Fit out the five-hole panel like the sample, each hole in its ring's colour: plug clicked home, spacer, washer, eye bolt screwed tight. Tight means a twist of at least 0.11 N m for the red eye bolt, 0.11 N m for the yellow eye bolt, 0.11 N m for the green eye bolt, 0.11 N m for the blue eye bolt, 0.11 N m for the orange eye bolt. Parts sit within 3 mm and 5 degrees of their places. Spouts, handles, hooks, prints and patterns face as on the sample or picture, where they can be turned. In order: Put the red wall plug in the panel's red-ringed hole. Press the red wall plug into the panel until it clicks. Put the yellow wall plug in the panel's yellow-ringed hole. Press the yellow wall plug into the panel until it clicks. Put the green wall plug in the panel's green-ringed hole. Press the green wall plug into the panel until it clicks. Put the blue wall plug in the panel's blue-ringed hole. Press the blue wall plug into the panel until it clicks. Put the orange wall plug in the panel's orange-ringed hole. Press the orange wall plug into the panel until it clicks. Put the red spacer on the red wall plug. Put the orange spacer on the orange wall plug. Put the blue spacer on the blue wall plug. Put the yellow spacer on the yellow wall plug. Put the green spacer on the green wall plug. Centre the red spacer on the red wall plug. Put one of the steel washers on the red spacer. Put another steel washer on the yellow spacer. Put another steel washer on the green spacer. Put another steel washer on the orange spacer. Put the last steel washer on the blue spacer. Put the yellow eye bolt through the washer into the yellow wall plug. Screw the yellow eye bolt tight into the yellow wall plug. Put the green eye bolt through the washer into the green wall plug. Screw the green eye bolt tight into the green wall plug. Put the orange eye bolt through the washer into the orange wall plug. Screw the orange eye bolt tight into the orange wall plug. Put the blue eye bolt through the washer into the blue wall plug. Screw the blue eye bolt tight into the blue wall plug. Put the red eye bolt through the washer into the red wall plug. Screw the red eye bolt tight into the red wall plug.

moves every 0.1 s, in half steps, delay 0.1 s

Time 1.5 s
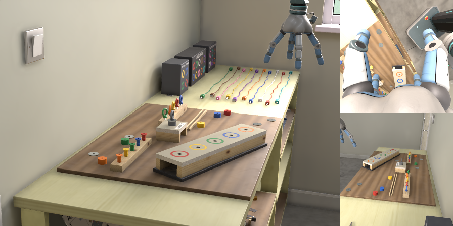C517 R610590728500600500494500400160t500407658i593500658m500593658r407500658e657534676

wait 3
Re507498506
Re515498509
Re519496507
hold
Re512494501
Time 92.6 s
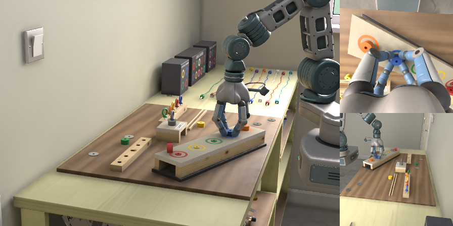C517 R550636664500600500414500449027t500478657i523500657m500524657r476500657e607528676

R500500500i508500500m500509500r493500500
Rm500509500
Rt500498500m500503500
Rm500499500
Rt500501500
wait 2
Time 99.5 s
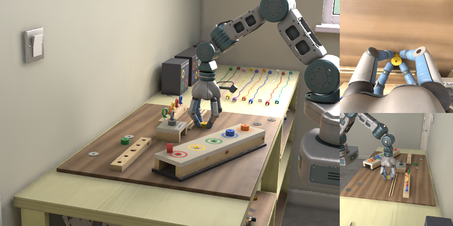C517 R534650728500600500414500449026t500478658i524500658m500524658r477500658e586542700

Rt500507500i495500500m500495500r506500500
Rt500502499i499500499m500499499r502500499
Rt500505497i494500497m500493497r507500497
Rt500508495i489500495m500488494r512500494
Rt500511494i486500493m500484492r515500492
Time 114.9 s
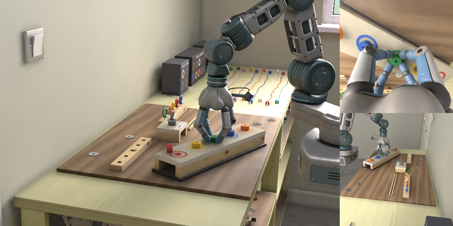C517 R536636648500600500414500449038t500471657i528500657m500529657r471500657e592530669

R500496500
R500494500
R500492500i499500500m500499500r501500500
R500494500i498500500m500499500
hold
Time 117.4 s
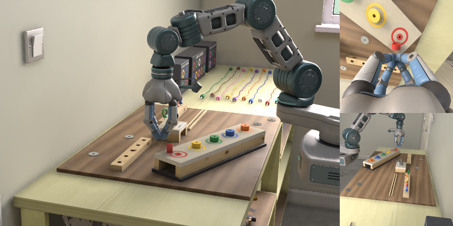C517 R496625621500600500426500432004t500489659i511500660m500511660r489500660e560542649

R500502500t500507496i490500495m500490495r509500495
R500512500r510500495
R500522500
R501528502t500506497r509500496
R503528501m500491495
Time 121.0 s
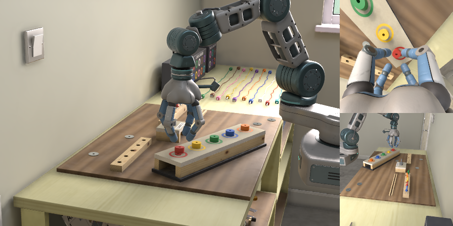C517 R510626622500600500446500416043t500469658i531500658m500531658r469500658e570537653

R501528502
R501536502
R500536500
R500528500
R501516502
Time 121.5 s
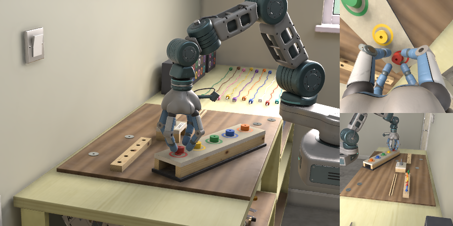C517 R510634622500600500446500416042t500469658i530500658m500531658r470500658e568539652

hold
hold
Rt500505500i495500500m500495500r505500500
hold
Rt500506500i495500500m500494500r505500500
Rt500506500i495500500m500494500r505500500
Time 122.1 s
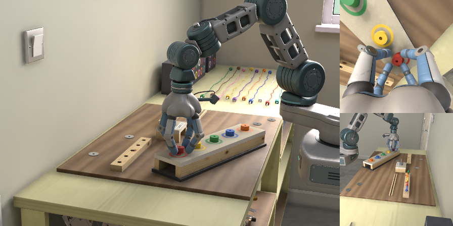C517 R510635622500600500446500416035t500473658i527500658m500527658r473500658e568539652

Rt500506500i495500500m500494500r505500500
Rt500506500i495500500m500494500r505500500
Rt500506500i495500500m500494500r505500500
Rt500500499i497500500m500499500r506500500
Rt500504498i495500498m500493497r505500498
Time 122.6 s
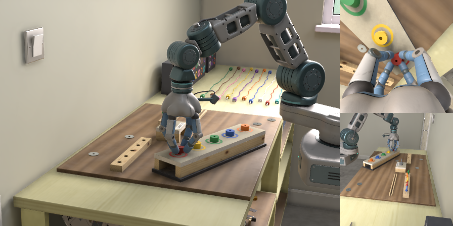C517 R510635622500600500446500416023t500479659i522500658m500522659r478500658e568539652

Rt500508496i490500495m500488494r510500495
Rt500511495i486500492m500484491r514500492
Rm500484492
hold
Ri487500494m500485493
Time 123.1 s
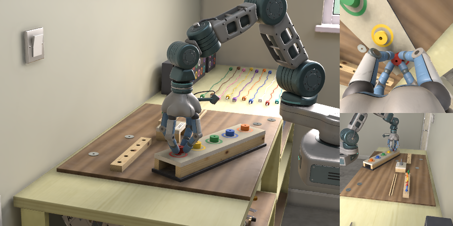C517 R510635622500600500446500416021t500480657i520500657m500521658r480500657e568539652

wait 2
R500498500
R499494498
R500494496
R498496492
R497500488
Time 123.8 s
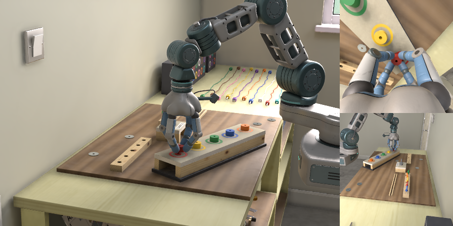C517 R510634621500600500446500416021t500480657i520500657m500521658r480500657e568539651

R496502486
R497504488
R498502490
hold
hold
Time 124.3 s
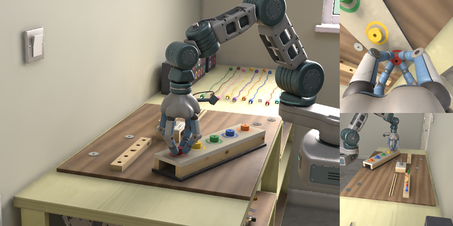C517 R509635618500600500446500416021t500480657i520500657m500521658r480500657e566539650

hold
R498502501
R498504501
R500506500e502508504
R500506500
R501504502
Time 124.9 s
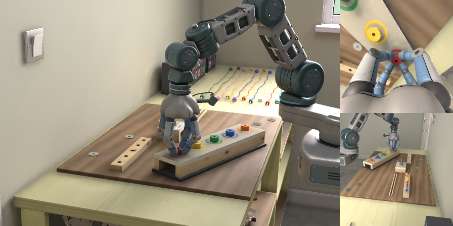C517 R509635618500600500446500416021t500481657i520500657m500521658r480500657e566540650

hold
hold
hold
hold
hold
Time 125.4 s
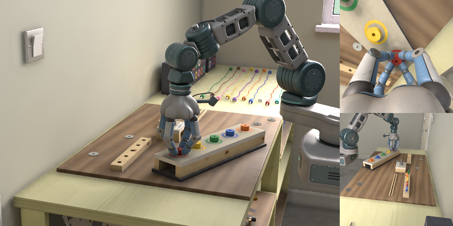C517 R509635618500600500446500416021t500481657i520500657m500521658r480500657e566540650

R500504500t500506498i490500496m500489495r510500496
Rt500502499i497500498m500496498r503500498
Rt500499500i501500500m500501500r499500500
Rt500497500i503500500m500503500r497500500
Rt500495500i505500500m500505500r495500500
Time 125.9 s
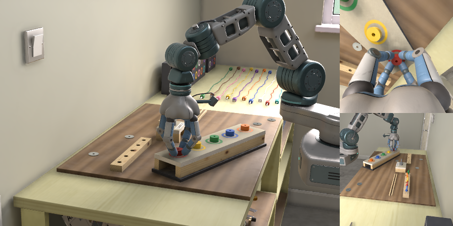C517 R509636618500600500446500416024t500479657i522500657m500522658r478500657e566541650

Rt500489500i510500500m500510500r490500500
Ri507500500m500511500
Rt500491500m500511500r494500500
Rt500495500m500508500
hold
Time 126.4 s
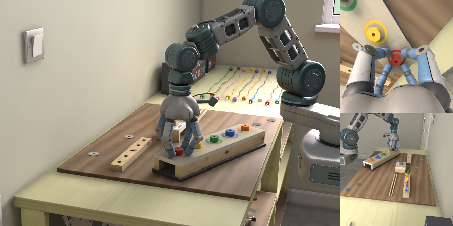C517 R509636618500600500446500416047t500467657i530500657m500533657r470500657e566541650

Rt500502499i497500499m500496499r503500499
Rt500507498i491500497m500488497r509500497
Rt500510497i486500495m500483495r514500495
hold
Rt500505499i493500497m500491497
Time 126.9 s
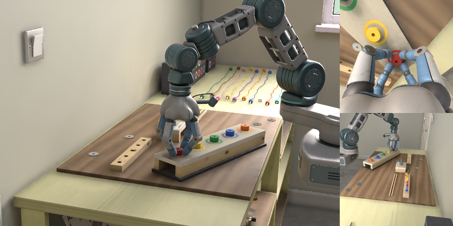C517 R509636618500600500446500416027t500475654i521500654m500522654r479500654e566541650

Rt500494503i511500504m500510504r489500504
Ri513500504m500512504r487500504
Ri515500505m500514505r486500505
Ri505500502m500505502r495500502
R500500500m500500501
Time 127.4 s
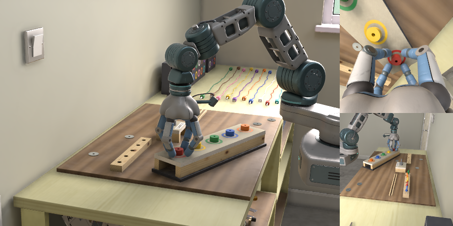C517 R509636618500600500446500416044t500470657i532500658m500533658r468500658e566541650

R500496500m500498499
R500486500i500500499
R499472503i499500499r501500499
R496466511t500504500i495500499m500496500r506500499
R485474529t500503499i493500498m500495499r507500498
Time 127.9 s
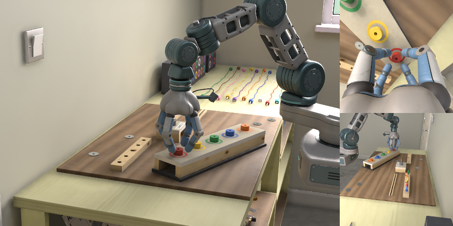C517 R508631619500600500446500416042t500470657i531500658m500530657r469500658e568539651

R474484549t500504500i496500500m500496500r505500500
R463500568t500503499i496500498m500496498r504500498
R456512582t500499500i501500500m500501500r499500500
R453518588t500502499i495500498m500495498r505500498
R453518590t500498501i503500501m500502501r498500501
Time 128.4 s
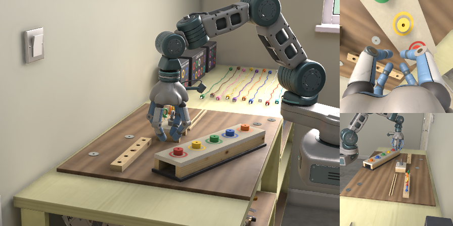C517 R498631638500600500446500416034t500473657i526500656m500526656r474500656e563541658

R453518588t500503499i497500499m500497499r504500499
R453520588t500505498i493500497m500493497r507500497
R453520588t500509496i488500495m500489495r512500495
R453520588t500507498i490500496m500490496
R453520588t500495503i507500504m500507504r493500504
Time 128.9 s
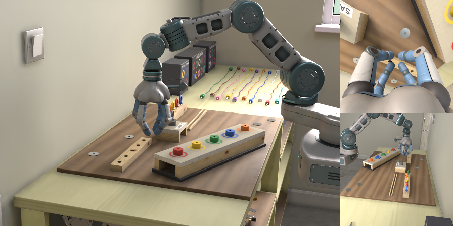C517 R486636662501600499446500416017t500481654i516500652m500517652r484500653e554548667

R453520588i510500505m500510505r489500505
R453520588t500493503
R454520585
R454520583
R460518576
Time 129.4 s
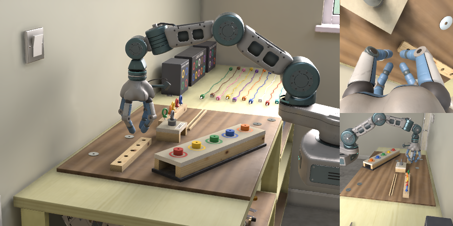C517 R473642686501600499446500416033t500474658i526500657m500526657r474500657e543561676

R471516555
R481510535
R490504516
R495500504503500501500
hold
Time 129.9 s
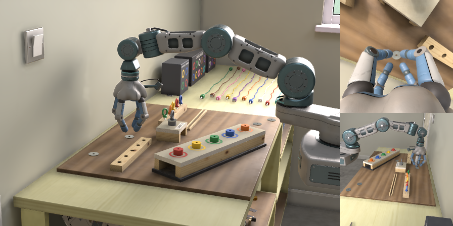C517 R469644695500600500446500416034t500474658i526500657m500526657r474500658e538568679

hold
R500516500
R498530501
R499530498
R499522498
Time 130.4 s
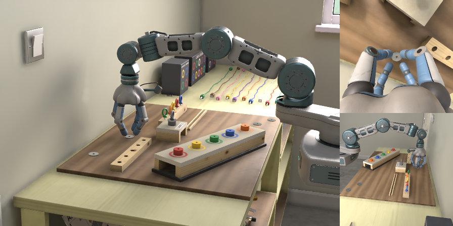C517 R469649694500600500446500416034t500474658i526500657m500526657r474500658e538570678

hold
hold
R500500500t500505500i495500500m500495500r505500500
hold
Rt500505500r505500500
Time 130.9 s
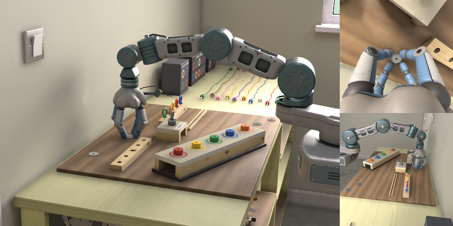C517 R469650694500600500446500416027t500477658i523500657m500523657r477500658e537570679

Rt500505500i495500500m500495500r505500500
Rt500505500i495500500m500495500r505500500
Rt500505500m500495500r505500500
Rt500506500i495500500m500495500r506500500
Rt500506500i495500500m500495500r506500500
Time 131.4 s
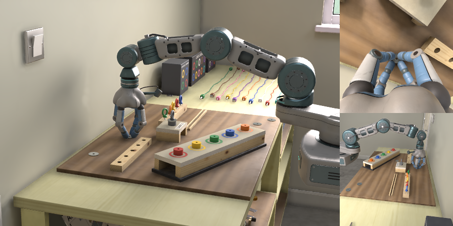C517 R469650694500600500446500416014t500484658i517500657m500517657r483500658e537570679

Rt500506500i495500500m500495500r506500500
Rt500500499i498500500m500499500r506500500
Rt500504497i495500497m500494497r505500497
Rt500508495i490500494m500489494r510500493
Rt500511495i485500492m500485492r514500491
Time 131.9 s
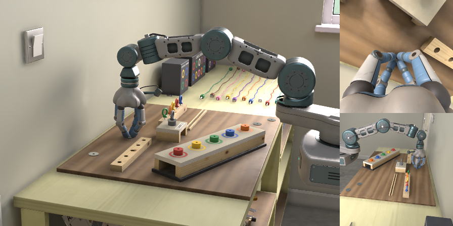C517 R469649694500600500446500416011t500486658i516500658m500516658r486500658e538570679

Ri485500492
hold
hold
R500496500e506506504
R503488497e505498502
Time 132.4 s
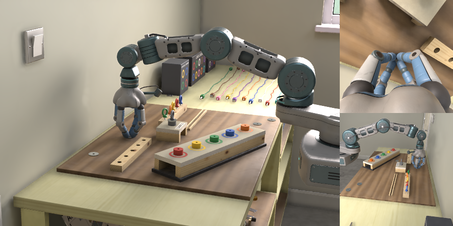C517 R469649694500600500446500416010t500486658i515500658m500515658r486500658e538571679

R510476484
R517466466
R529464445
R540468429
R546472417
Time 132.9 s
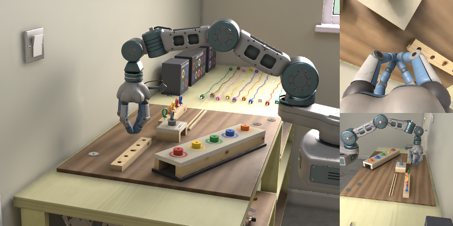C517 R475642683500600501446500416010t500486658i515500658m500515658r486500657e544560675

R546476415
R548478414
R548478414
R547478412
R547478412
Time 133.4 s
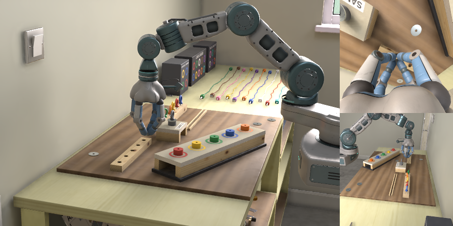C517 R487635659500600501446500416010t500486658i515500658m500515658r486500657e555547665

R547478412
R546478413
R546480413e531484472
R547480412
R549478416
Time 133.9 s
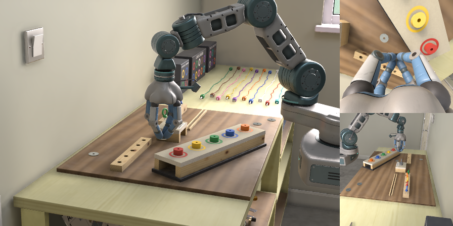C517 R500630636500600501446500416010t500486658i515500658m500515658r486500657e564541657

R546482417
R536492430
R528502445
R516514468
R507520486
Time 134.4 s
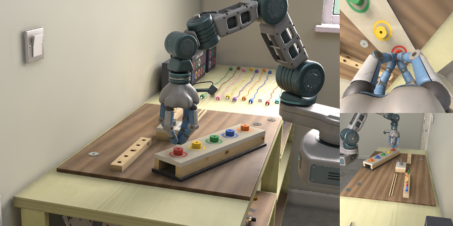C517 R508629619500600501446500416010t500486658i515500658m500515658r486500657e568538650

R503516497
R500510500
hold
hold
hold
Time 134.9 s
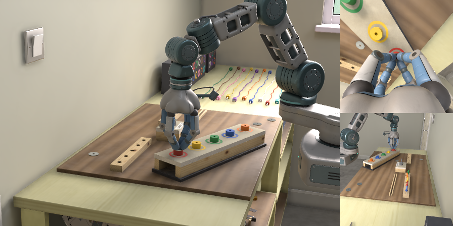C517 R509631618500600500446500416010t500486658i515500658m500515658r486500657e567539650

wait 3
R499502498
Rt500510495
Rt500505497i492500495m500492495r508500495
Rt500495499i503500498m500503498r496500498
Rt500488500i511500500m500510500r489500500
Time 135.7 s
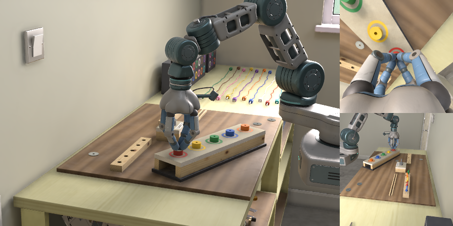C517 R509632618500600500446500416010t500486657i515500657m500515657r486500657e567539650

Rt500487500i512500500m500512500r487500500
Ri510500501m500510501r489500501
Rr495500501
Rt500499500
hold
hold
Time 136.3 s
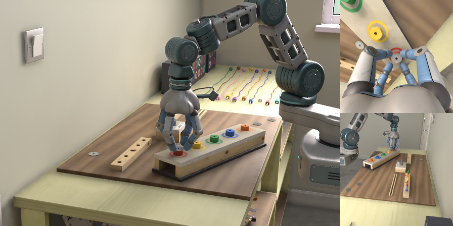C517 R509632618500600500446500416035t500473657i527500657m500527657r473500658e567539650

R497494503
R490486507499500503500
R470486516499504507500
R451492527498508510500
R430504539497510512500
R416516548494514516500
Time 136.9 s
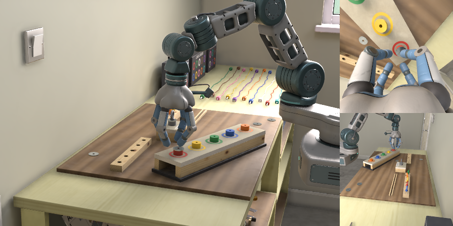C517 R501629623495600499443496418035t500473657i527500657m500527657r473500658e565540652

R410522553495514518500
R408524554495514518500
R409524551493514519500e462536522
R409524551494514520500
R408524554494514520500
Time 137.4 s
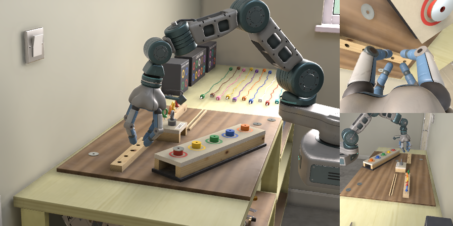C517 R476635637480598496435483426035t500473657i527500657m500527657r473500658e554548657

R409524551493514519500
R412524547491512518500
R420522546492512517500
R439518535495510513500
R461512520496506511500
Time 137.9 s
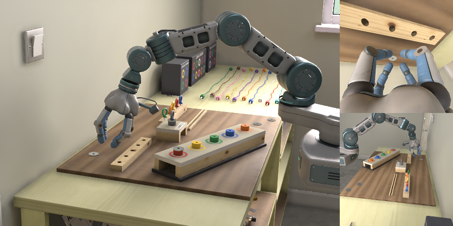C517 R453641650465593493430469436035t500473657i527500657m500527657r473500658e544559662

R480504509
hold
hold
hold
R489502494
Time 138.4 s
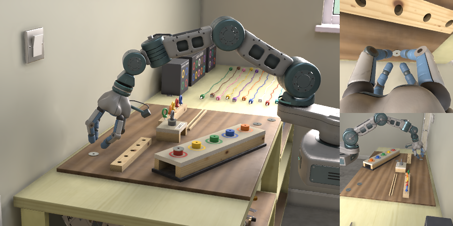C517 R449642652461592493430466437035t500473657i527500657m500527657r473500658e543560663

R474506488
R463512482
R461514483
R473518488
R488520492
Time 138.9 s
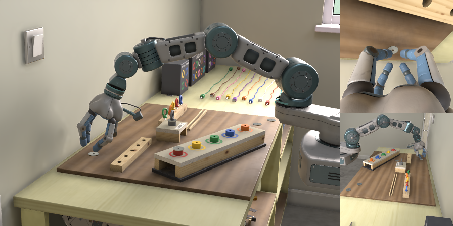C517 R442645648462592493430466437035t500473657i527500657m500527657r473500658e536567659

R503514497500500500500
R515508495499500498500
R532504488500500496500
R542504481501500493500t500499501e522480496
R540504482502500495500e518486496
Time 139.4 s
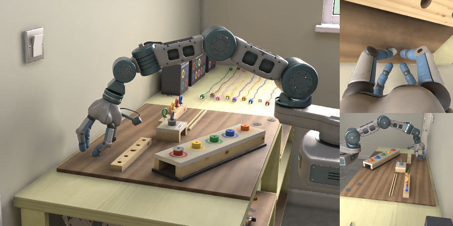C517 R445648646464593493429467437033t500475657i527500657m500527657r473500658e538565658

R529502487502500495500
R515502493t500497501
Rt500497501
R501502502
Rt500496501
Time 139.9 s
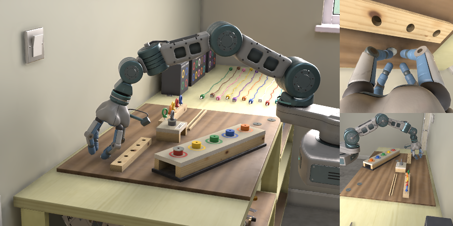C517 R451648644466594494428470437033t500475657i527500657m500527657r473500658e540563657

hold
R500498500t500496502
R501492502499500498500t500496502
R502488504500500491500
R503482507504500480500t500499500
R507484506506500471500t500502499
